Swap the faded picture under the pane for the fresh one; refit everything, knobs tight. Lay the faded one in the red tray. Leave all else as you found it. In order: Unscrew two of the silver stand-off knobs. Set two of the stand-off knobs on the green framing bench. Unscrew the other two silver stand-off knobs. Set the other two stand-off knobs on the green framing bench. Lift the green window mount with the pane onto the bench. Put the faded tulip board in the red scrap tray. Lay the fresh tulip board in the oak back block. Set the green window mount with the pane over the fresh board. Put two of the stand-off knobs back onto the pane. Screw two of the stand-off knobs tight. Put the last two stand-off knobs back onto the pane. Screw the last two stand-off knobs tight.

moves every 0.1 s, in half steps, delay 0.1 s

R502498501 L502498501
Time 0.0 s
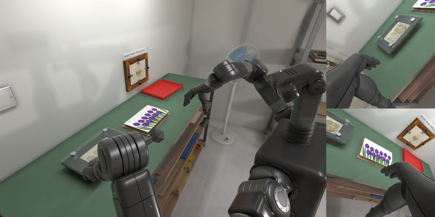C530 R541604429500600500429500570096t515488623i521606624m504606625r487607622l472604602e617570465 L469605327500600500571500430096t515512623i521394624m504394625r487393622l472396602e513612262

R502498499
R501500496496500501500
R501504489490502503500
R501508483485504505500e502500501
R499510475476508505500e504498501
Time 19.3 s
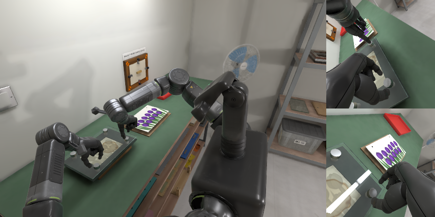C530 R458639425500600500523500597022t515521624i515572625m506543574r491540566l479539559e519575438 L434639380501600500448500414022t515479624i515428626m506457575r490460566l478461560e444612292

hold
hold
hold
R503500501 L501500502
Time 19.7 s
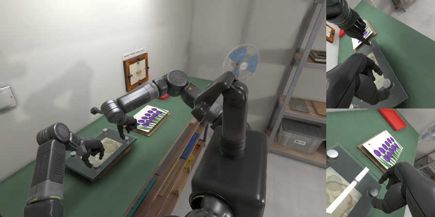C530 R458639424500600500529500596022t515521624i515572625m506543574r491540566l479539559e518576437 L434639380501600500447500415022t515479624i515428626m506457575r490460566l478461560e444613292

R501504502 L501504502
R500508500 L502506499
R500510500 L502508499499500503500
R502510499 L502508499
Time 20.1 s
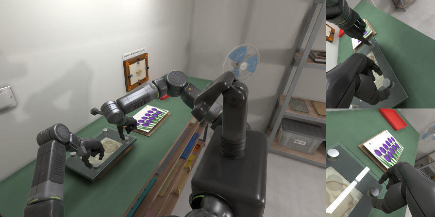C530 R457640424500600500529500596022t515521624i515572625m506543574r491540566l479539559e517577437 L434640380500600500447500415022t515479624i515428626m506457575r490460566l478461560e444613292

R503508501 L503508501
R503508501 L503508501
R503508501 L503508501
R504510500 L502508499
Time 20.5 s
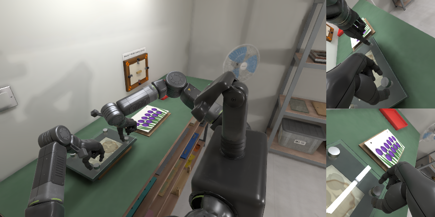C530 R457642424500600500529500596022t515521624i515572625m506543574r491540566l479539559e517578437 L434642380499600500447500415022t515479624i515428626m506457575r490460566l478461560e444614292

R504510500 L502508499
R503510501 L503510501
R503508501 L503510501
R503508501 L503510501
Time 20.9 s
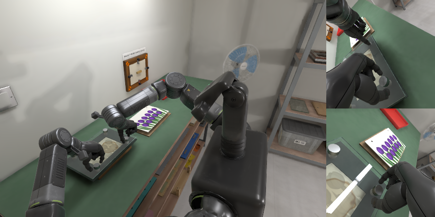C530 R457645424500600500529500596022t515521624i515572625m506543574r491540566l479539559e516579437 L434645380499600500447500415022t515479624i515428626m506457575r490460566l478461560e444615291

R503498501 L503498501
hold
Rt499501500i499500500
hold
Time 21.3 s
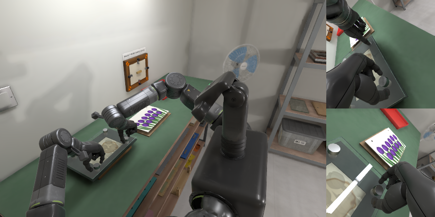C530 R457645424500600500529500596022t515521624i515572625m506543574r491540566l479539559e516579437 L434645380500600500447500415022t515479624i515428625m506457575r490460566l478461560e444616292

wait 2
R502496499t500502500i500499500 L502496499t500499500i500501500
Rt500505500i500496500 Lt500495500i500505500
hold
Rt500504500i500495500 Lt500496500i500505500
Rt500504500i500495500 Lt500496500i500505500
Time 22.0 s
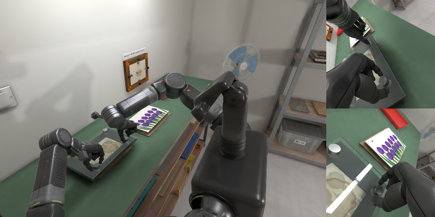C530 R457645424500600500529500596016t515526624i515569625m506543574r491540566l479539559e516579437 L434645380500600500447500415015t515475624i515432625m506457575r490460566l478461560e444616291

Rt500504500i500495500 Lt500496500i500505500
Rt500504500i500495500 Lt500496500i500501500
Rt500502499i500497499 Lt500501500i500503499
Rt501508498i502491498m500500498r499500498l500500499 Lt500494499i501509498m500500499l501500499
R503498501t501514495i502486495m500500497r500500497l500500497 Lt501488497i502515496m500500497r500500497l501500497
Rt501516495i502484495m500500497r500500497l501500497 Lt502483495i503519494
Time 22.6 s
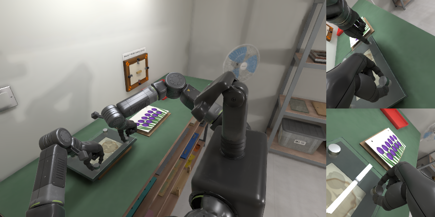C530 R457645424500600500529500596010t515529624i515565625m506543574r490540565l479539559e516579437 L434645380499600500447500415011t515472624i515435626m506457574r490460566l479461560e444616292

R503496501500494500500t501517495i502484495m500500497r500500497 L504498498500494500500m500500497r500500497l501500497
R503496501500482500500t502517495m500500497r500500497l501501498 L504498498500484500500t502483495i503519494m500500497r500500497l501500497
R503496501501470502500m500500497r500500497l500500498 L504498498500470500500m500500497
R504496500501462502500m500500497r500500497l500500498 L504496498500462500500m500500497r500500497l500500498
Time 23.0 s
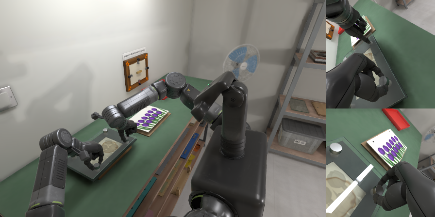C530 R457645424500600500524500597009t515530624i515563625m506544570r490540561l479540556e517579438 L434645380500600500451500413008t514470624i516436626m506457570r490460562l479461556e444616290

R503496501500456500500m500500497r500500497l500500498 L504496498500454500500m500500497r500499497l500500498
R503496501500452500500 L503498501500452500500
R503496501498446501500t499517495m500500497r500501498l500501498e530492530 L503498501500446500500t506484495m500500497r500499498l500499498
R503496501498444501500 L504496500500442500500
